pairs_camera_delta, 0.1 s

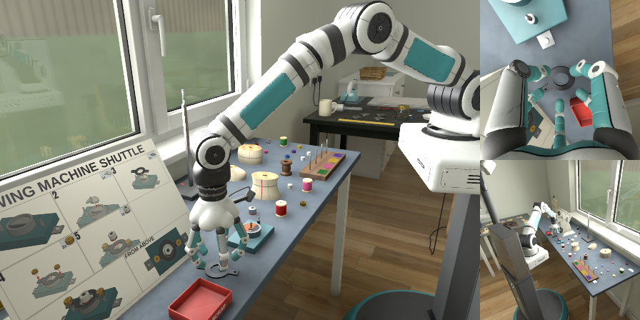R -51 214 766, 3 94 35, -30 34 -89, 61, tips 0 -38 146, 37 -12 147, 23 31 147, -23 31 146, -36 -12 146. Base. Camera 506, -3 -94 -35

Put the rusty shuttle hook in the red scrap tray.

position x=+2 y=-27 z=-6 rotation rx=+0.0 ry=+0.0 rz=-0.1 grip=-1 thumb thumb_x=+0 thumb_y=+0 thumb_z=+0 index index_x=+0 index_y=+0 index_z=+0 middle middle_x=+0 middle_y=+0 middle_z=+0 ring ring_x=+1 ring_y=+0 ring_z=+0 little little_x=-1 little_y=+0 little_z=+0 | base forward=+0 left=+0 turn_left=+0.0
